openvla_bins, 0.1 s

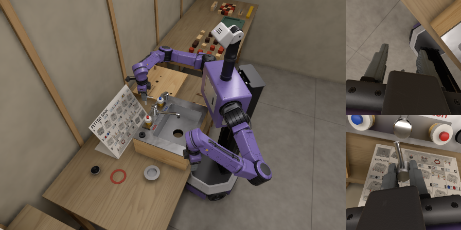R -173 -110 1404, 3 65 76, -4 76 -65, 23. L 94 237 1111, 0 65 76, -20 -74 64, 51. Base. Camera 1323, 0 -65 -76

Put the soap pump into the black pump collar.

126 142 115 128 135 135 0 128 128 128 128 128 128 138 128 128 128
